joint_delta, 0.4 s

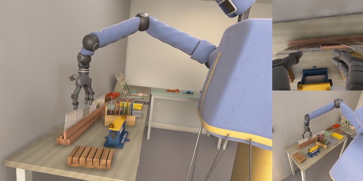R joints 116 5 -128 88 -55 27 -97, 822 74 169, 0 0 -100, -1 -100 0, 96, tips 0 -60 177, 15 58 178, -15 59 178. Torso joints 706. Camera 299 844 428, 25 -95 -17, -96 -27 9

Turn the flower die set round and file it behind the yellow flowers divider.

R493502515495479494492501t500500499i500500500m500500500
